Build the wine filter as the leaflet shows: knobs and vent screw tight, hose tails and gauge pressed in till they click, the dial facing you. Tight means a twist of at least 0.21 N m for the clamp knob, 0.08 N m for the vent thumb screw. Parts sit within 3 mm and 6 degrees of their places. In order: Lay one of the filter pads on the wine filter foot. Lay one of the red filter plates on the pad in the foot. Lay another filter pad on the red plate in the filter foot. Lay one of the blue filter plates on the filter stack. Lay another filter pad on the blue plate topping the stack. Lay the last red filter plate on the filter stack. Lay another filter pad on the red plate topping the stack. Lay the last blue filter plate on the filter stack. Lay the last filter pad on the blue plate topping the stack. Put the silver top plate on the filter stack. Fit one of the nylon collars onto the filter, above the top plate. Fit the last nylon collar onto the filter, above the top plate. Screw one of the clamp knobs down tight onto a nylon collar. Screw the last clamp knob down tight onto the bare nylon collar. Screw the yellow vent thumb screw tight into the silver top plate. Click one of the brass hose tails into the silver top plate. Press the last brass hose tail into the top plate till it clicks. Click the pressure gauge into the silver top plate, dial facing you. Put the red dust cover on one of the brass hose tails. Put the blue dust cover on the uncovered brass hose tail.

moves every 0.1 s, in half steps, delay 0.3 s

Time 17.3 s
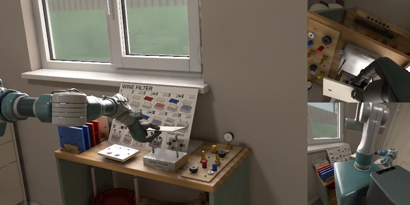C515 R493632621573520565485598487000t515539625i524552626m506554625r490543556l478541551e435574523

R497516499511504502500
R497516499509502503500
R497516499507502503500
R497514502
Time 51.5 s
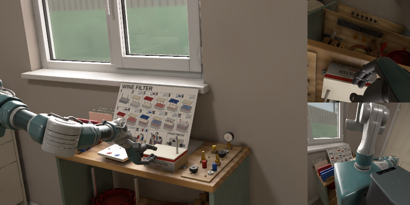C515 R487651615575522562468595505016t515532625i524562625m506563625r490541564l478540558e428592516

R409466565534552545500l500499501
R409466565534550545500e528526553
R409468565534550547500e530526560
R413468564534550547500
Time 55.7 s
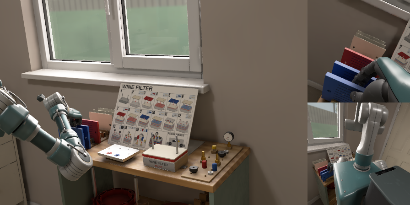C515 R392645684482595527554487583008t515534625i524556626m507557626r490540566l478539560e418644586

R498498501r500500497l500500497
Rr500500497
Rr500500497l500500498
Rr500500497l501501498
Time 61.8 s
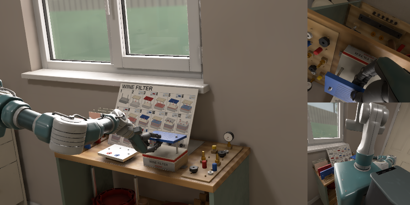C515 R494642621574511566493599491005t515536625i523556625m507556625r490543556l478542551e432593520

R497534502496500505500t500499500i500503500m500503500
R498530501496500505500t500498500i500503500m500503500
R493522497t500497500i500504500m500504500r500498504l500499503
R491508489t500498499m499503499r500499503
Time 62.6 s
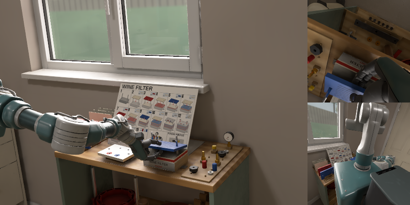C515 R493650620573518566489598486014t515531625i524562626m507559624r490542559l478541553e433593522

R458486501521522517500r500500502
R445480529532534527500m500498500r500500502
R434474560537542535500r500500502l501500501
R430470579540546539500
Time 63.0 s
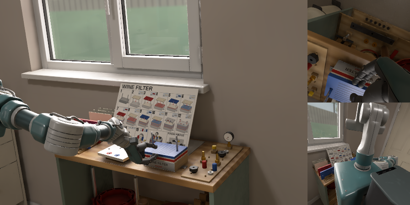C515 R488650614576518562484598492017t515531624i524562626m506564626r490541563l478540558e430592517

R429468592540546539500
R431470596540546539500r500499501l500499501e539532577
R434472596539546541500e537532586
R437474597537546542500e533534593
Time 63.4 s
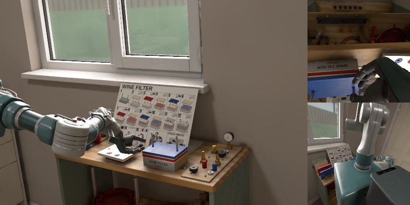C515 R475645627587525542462589526016t515531624i524562626m506563626r490541565l479540559e433595523

R441476599536546543500
R443478599536544543500
R445482598534544545500
R447484597534544545500
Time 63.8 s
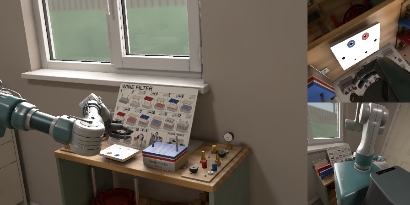C515 R462640647587544521454563562016t515531624i524562626m506562626r490540566l479539560e441603542

R451484600532544546500
R451486600532544546500
R452488601531544547500
R453490603529544548500
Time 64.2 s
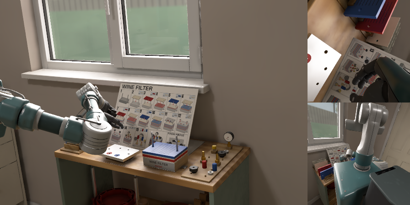C515 R450638667573568507463531588016t515531624i524562626m506562626r490540566l479539560e443611564

R454490605530544550500
R455492606527544549500
R454494609527542549500
R453494610526542550500
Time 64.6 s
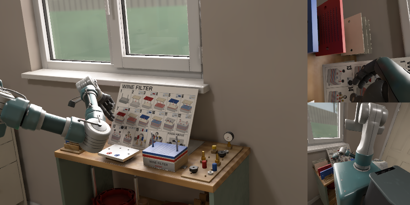C515 R439636689546589503489502599016t515531624i524562626m506562626r490540566l479539560e438619586

R453494607526542550500e445510584
R456496603524542551500e444504575
R465502585521538546500e461496554
R474506563518530538500e482490531
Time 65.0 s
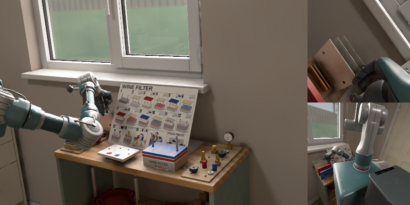C515 R428635713512599511524486596016t515531624i524562626m506562626r490540566l479539560e427624607

R487512535514520524500e499492510
R494516513508510512500e503498498
R498512501502504503500e502500496
hold
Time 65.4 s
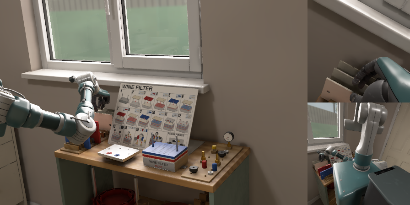C515 R420636730485596525552487585016t515531624i524562626m506562626r490540566l479539560e419623619

R499500498
R499500498500500500500
hold
R503506498
R507512496502500499500
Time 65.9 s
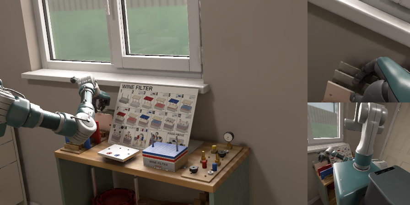C515 R420638731483595527555487583016t515531624i524562626m506562626r490540566l479539560e419622619

R507522496
R502528496
R499526498
R497518499
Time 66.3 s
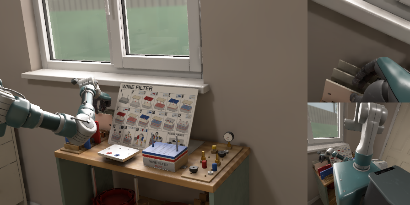C515 R421639730483595527555486582016t515531624i524562626m506562626r490540566l479539560e420623618

hold
hold
hold
R498500501
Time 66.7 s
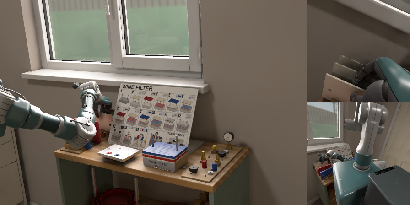C515 R422644730482595527555486583016t515531624i524562626m506562626r490540566l479539560e419626616

Rt500502500i500496500m500497500
Rt500505500i500494500m500495500
Ri500494500m500494500
Rt500504500i500494500m500494500
Rt500504500i500494500m500494500
Rt500504500m500494499
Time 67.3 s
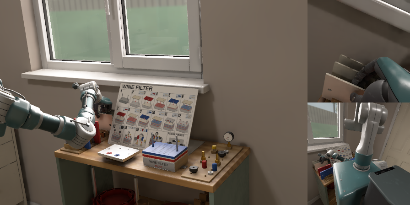C515 R422645730483595527555486582011t515533624i524559626m506560626r490540566l479539560e419626616

Rt500501500i500497499m500499499
Rt500506498i499496498m500498498r500501499l500500499
Rt501512495i498494497m500496497r500500497l501500497
Rt502515494i498493497m500494497
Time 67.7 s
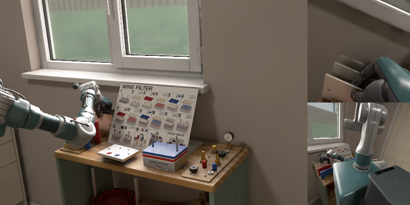C515 R422645730483595527555486582002t515537625i524553626m506553626r490540566l479539560e419626616

Rr500500497l501501497
Ri498492497r500500497l501501497
Rr500500497
Rr500500497l500500498
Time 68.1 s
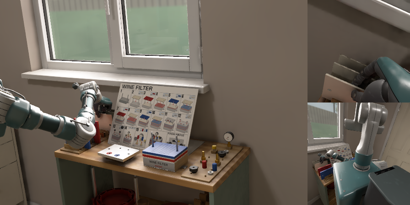C515 R422645730483595527555486582000t515538624i524552626m507553625r490540564l479539557e419626616

hold
Rr500501497l500500498
hold
R499500498
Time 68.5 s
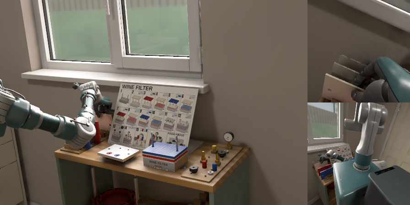C515 R422645730483595527555486582000t515538624i524552626m507553625r490540559l479540554e419626616

Rr499501499l500501499
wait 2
R499484498r500501499l500501499
R499466498
R497456499
R494452499
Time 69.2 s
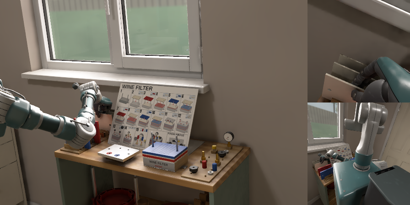C515 R422645730483595527555486582000t515538624i524552626m507553625r490541557l478541552e419626616

R492434496e517466511
R489412490e533442507
R481392474498496494500e537434502
R472384454494490487500e534436497
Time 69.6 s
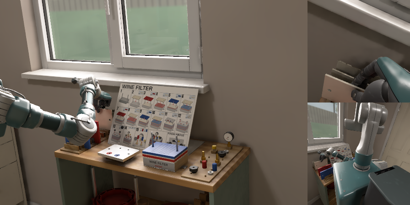C515 R422637730483595527555486582000t515538624i524552626m507553625r490542556l478541551e420623618

R469396432487476470500
R480418415481462453500
R497446404475456444500
R514466397473454444500
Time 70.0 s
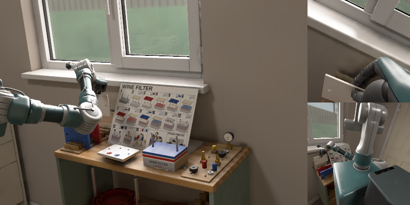C515 R418616724486596526552485584000t515538624i524552626m507553625r490542556l478541551e427611618

R531484394473454444500
R541494392472454447500
R553502391470452448500
R563508389470452448500
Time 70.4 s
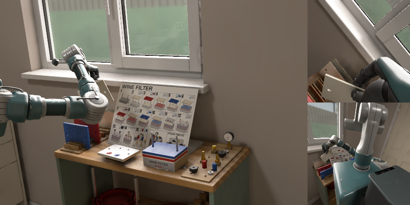C515 R419603704518598511519485597000t515538624i524552626m507553625r490542556l478541551e436599610

R573514390470452448500
R579518391469454449500
R583520393467454450500
R585520396465454451500
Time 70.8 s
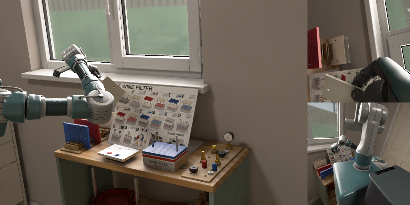C515 R432602681552585506482504598000t515538624i524552626m507553625r490542556l478541551e445594589

R590522400465452451500
R594524402464452452500
R593526405463452455500
R594526410463452455500
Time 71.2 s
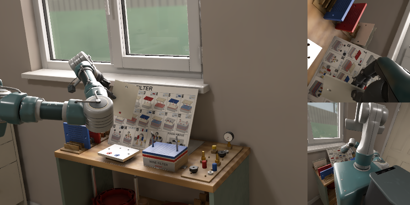C515 R451606658577563512457537583000t515538624i524552626m507553625r490542556l478541551e448592562

R591532416463450455500
R585536422461450456500
R579542431461450456500
R570550442461452459500
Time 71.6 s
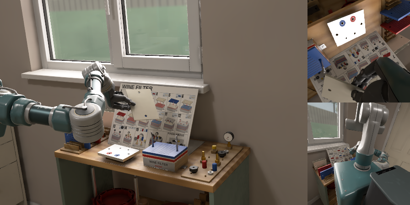C515 R472610638587539529451570552000t515538624i524552626m507553625r490542556l478541551e441590537

R551564457463456462500
R533570474467460469500
R516562487477472479500
R504546495487486487500
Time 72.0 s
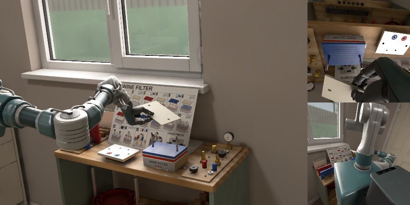C515 R489619624582523552465593514000t515538624i524552626m507553625r490542556l478541551e434589523

R497524499
hold
hold
hold
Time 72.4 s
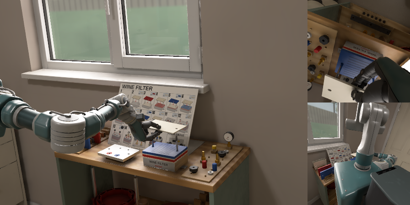C515 R494632621573520565481598492000t515538624i524552626m507553625r490542556l478541551e432591520

hold
hold
R497496502t503514495r500501499
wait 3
R497502502499498498500
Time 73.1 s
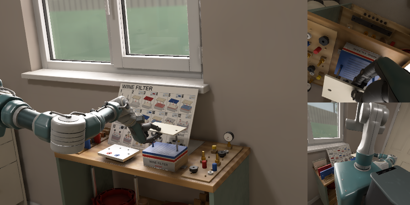C515 R494633621573520565481598491000t515538624i524552626m507553625r490542556l478541551e432591520

R497508502494498499500
R497514502492500498500
R495516503491500497500
R494518502
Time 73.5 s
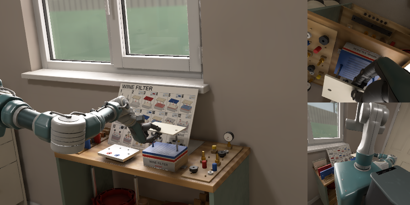C515 R494633621573520566482598490000t516538624i524552626m507553625r490543556l478542551e432591520

R496516501497500499500
R497516499
R498516501
R498514501
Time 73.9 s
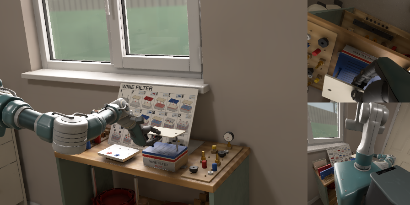C515 R494637621573522565483598485000t516538624i524552626m507553625r490543556l478542551e433593522

R497508499
R497504499
hold
hold
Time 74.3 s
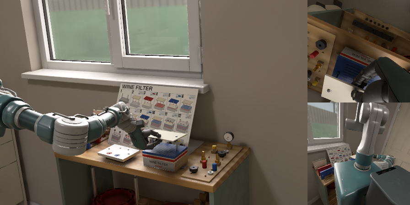C515 R494641621573522565483597485000t516538624i524552626m507553625r490543556l478542551e433594522

hold
R497500502t501507498i499496499m499497499
R497504502t499500500i500499500m500499500
R498514501t500499500i500501500m500501500
R498522501t500499500i500502500m500502500
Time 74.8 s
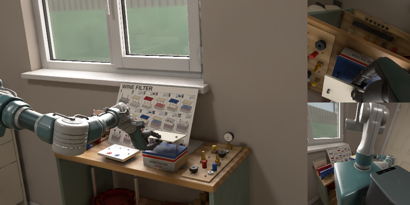C515 R494641621573522565483597485000t516538624i524552626m507553625r490543556l478542551e433594522

R497524502t500498500i500502500m500503500
R497522502t500497500i500503500m500503500
R495516496t500494500i500508500m500506500r500499504l500499503
R491508489t500496500m500506500r500499503
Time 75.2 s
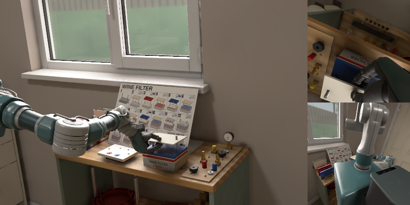C515 R494645621573523565483597485003t515536624i524554626m507555625r490543556l478542551e433595523

R485502481t500499500r500498506l501498506
R482504476r500499504
R479502475504504502500i500500499m499502500l500500503
R476498482509510506500m499500500r500500502l500500502
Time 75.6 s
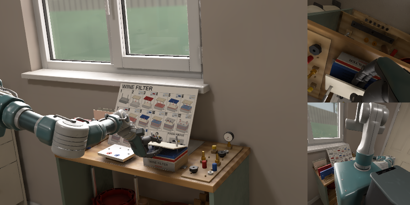C515 R493648620573522565483597485014t515531624i524561626m507560625r490542559l478540554e433596522

R466488506520524516500r500500502l500500502
R452480532530538528500r500500502
R436474556536544534500t500499500r500500502
R428470569537546535500
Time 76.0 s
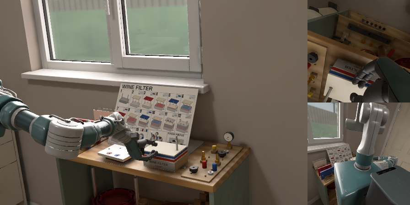C515 R488648615576522561479597491015t515532624i524562625m506562625r490541563l478539558e430594518

R425470576539548537500r500499501e530526552
R425470578539548537500e532528563
R425472583537548538500
R426474584536548541500
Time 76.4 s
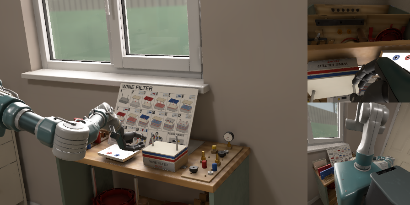C515 R475643626586530541458587525016t515531624i524562625m506562625r490541565l478539559e433598523

R428476583535546542500
R431478581535546542500
R434482582535546542500
R434484582533546543500
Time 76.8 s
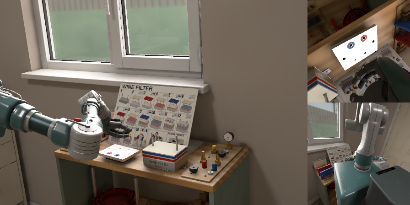C515 R460638643586547520452562562016t515531624i524562625m506562625r490540566l478539559e439605540

R437486582531546544500
R438488581531546547500
R440492580531544547500
R440494580531544547500
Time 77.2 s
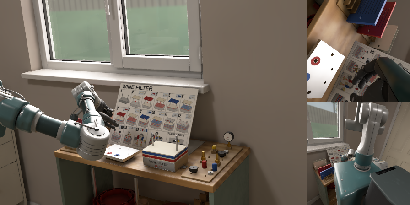C515 R446635660572569506463530588016t515531624i524562625m506562625r490540566l478539559e441614560

R440496580528544546500
R438498581526544547500
R437500579527544549500
R438500577526542550500
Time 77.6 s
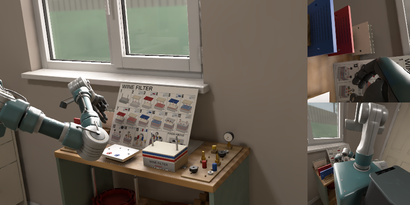C515 R432634677545589504490501599016t515531624i524562625m506562625r490540566l478539559e437623579

R441502575526542550500
R444504571525542548500e455524549
R452504558521536546500e472512530
R463504541518530538500e473516520
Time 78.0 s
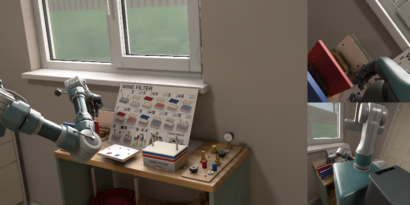C515 R418634694511599512524486596016t515531624i524562625m506562625r490540566l478539559e427632596

R478510524512520526500
R488514510506510513500
R495510503
hold
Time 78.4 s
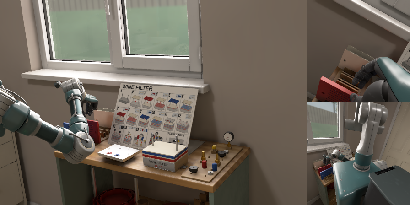C515 R408635706485596526552486584016t515531624i524562625m506562625r490540566l478539559e419636604

hold
hold
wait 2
R497502499
hold
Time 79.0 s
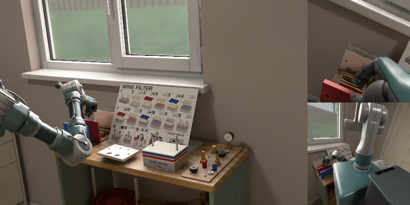C515 R407637707483595527555486583016t515531624i524562625m506562625r490540566l478539559e416639604

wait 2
R497508502
R495516503
R497524502
R497528499
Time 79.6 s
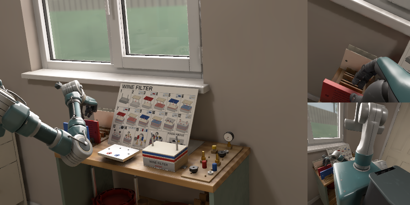C515 R407638707483595527555486583016t515531624i524562625m506562625r490540566l478539559e416639604

R497526499
R496518501
R498510501
hold
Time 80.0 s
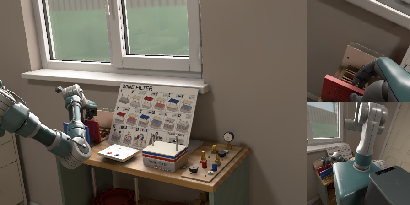C515 R407643707483595527555486583016t515531624i524562625m506562625r490540566l478539559e415641602

hold
R496498501
hold
hold
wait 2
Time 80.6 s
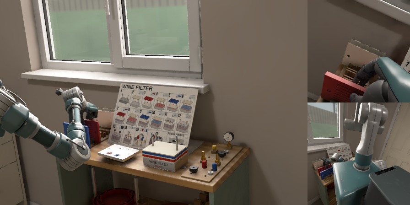C515 R407645707483595527555486583016t515531624i524562625m506562625r490540566l478539559e414642601

R496498501
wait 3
Rt500505500i500496500m500495500
hold
Ri500496500m500495500
Rt500504500i500496500m500495500
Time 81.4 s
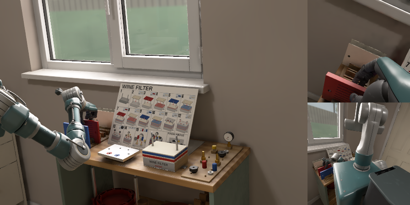C515 R407645707483595527555486583016t515531624i524562625m506562625r490540566l478539559e414642601

Rt500499500i499495500m500500499
Rt500506498i499498499m500497498
Rt501513495i498497498m500495497r500500498l501500498
Rt502519493i498495497m500493497r500500497
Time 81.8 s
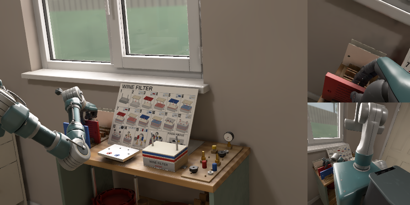C515 R407645707483595527555486583008t515535625i524558625m506557626r490540566l478539559e414642601

Rt502517494i499493497r500500497l501500497
Rt502515495m499492497r500500497
Rr500500497l500500498
Rr500500497l500500498
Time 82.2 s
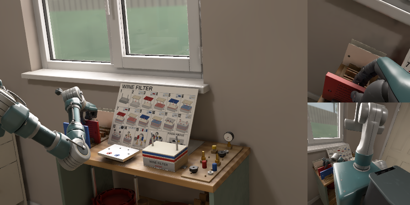C515 R407645707483595527555486583006t515537624i523557625m506557625r490540564l479539558e414642601

hold
R498490501r500501497l500501498
R498476501
R497462499
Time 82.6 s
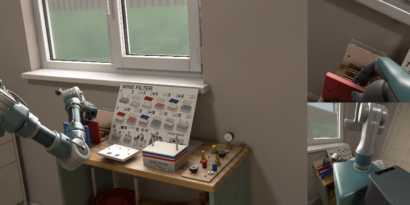C515 R407645707483595527554486583005t515537624i524557625m506557625r490540560l479539555e414642601

R497458499r499501498l500501498
R502460496497496492500
R512462492492484477500
R528464481486472461500r500502499l500501499
